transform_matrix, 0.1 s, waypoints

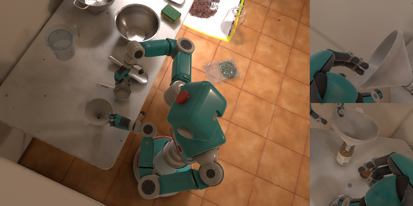R 207 -296 172, -6 45 -89, 100 5 -4, 26, tips 10 6 82, 10 55 83, 4 28 49, -7 27 44, -14 25 39. L 301 -179 165, 55 -40 -73, -56 48 -68, 28, tips 10 -12 82, 16 -50 82, 4 -50 83, -7 -27 42, -14 -25 39. Camera 392 133 1235, -25 -28 -93, -92 36 14
right matrix: -0.027 0.998 -0.055 0.207 0.890 0.050 0.454 -0.296 0.456 -0.037 -0.889 0.172; gripper: 0.026; thumb: 0.010 0.006 0.082; index: 0.010 0.055 0.083; middle: 0.004 0.028 0.049; ring: -0.007 0.027 0.044; little: -0.014 0.025 0.039
left matrix: -0.619 -0.557 0.554 0.301 -0.784 0.478 -0.396 -0.179 -0.044 -0.679 -0.733 0.165; gripper: 0.028; thumb: 0.010 -0.012 0.082; index: 0.016 -0.050 0.082; middle: 0.004 -0.050 0.083; ring: -0.007 -0.027 0.042; little: -0.014 -0.025 0.039

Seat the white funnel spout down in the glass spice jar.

right matrix: -0.029 0.998 -0.054 0.202 0.885 0.050 0.463 -0.298 0.465 -0.034 -0.884 0.178; ring: -0.007 0.027 0.043; little: -0.014 0.025 0.040
left matrix: -0.618 -0.557 0.554 0.293 -0.785 0.478 -0.395 -0.174 -0.044 -0.679 -0.732 0.179; gripper: 0.029; thumb: 0.010 -0.011 0.082; index: 0.016 -0.051 0.082; ring: -0.007 -0.027 0.043; little: -0.014 -0.026 0.039
